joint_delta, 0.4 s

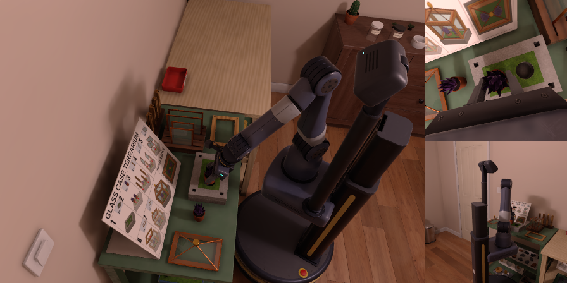R joints -54 18 111 -25 32 50, 339 303 98, 39 16 -91, 39 -92 0, 44. Torso joints 445. Base. Camera 8 924 1143, 30 -57 -77, -85 -52 5

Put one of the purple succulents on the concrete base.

R501512506488483514495 B500500500
